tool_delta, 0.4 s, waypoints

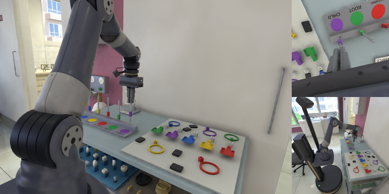R -65 225 827, 0 100 0, -84 0 55, 4. Base. Camera 383, 1 24 97, 100 -4 0

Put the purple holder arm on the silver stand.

R499499501500500500496 B500500500
